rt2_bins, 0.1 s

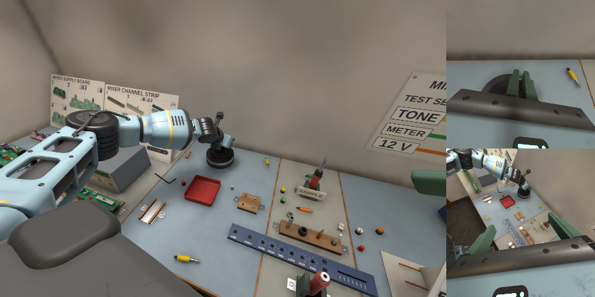R 383 -76 446, 40 69 -61, 92 -29 27, 110. L 720 338 74, 72 -6 -70, -10 -100 -1, 9. Base. Head 30 38. Camera 162 43 537, 68 39 -62, 50 -87 0

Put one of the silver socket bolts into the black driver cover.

0 128 128 128 128 128 128 0 128 128 127 128 128 128 255 128 128 128 128 128
